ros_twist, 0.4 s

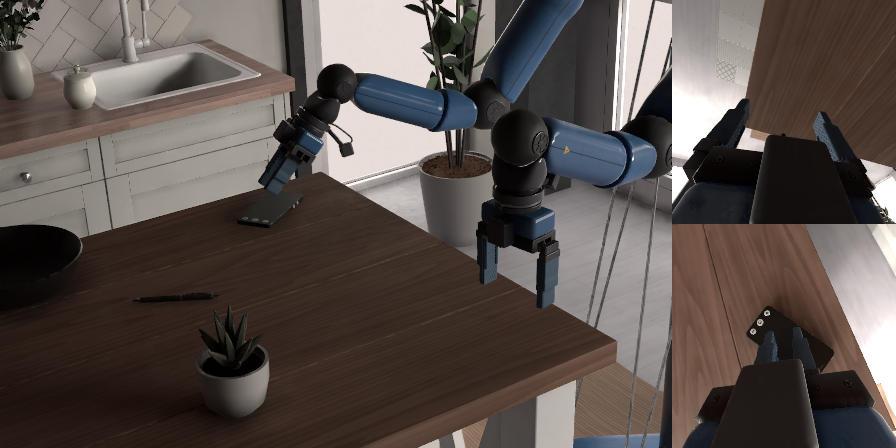R 734 -320 55, 64 -10 -76, -15 -99 0, 25. L 673 330 102, 0 0 -100, 19 -98 0, 94. Camera 1567 1433 854, -44 -80 -42, -86 50 -5

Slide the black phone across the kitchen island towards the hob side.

right_twist: {linear: {x: -0.067, y: 0.012, z: 0.103}, angular: {x: 0.00, y: 0.00, z: 0.00}}
right_gripper: {position: 0.093}
left_twist: {linear: {x: 0.000, y: 0.000, z: 0.000}, angular: {x: 0.00, y: 0.00, z: 0.00}}
left_gripper: {position: 0.094}
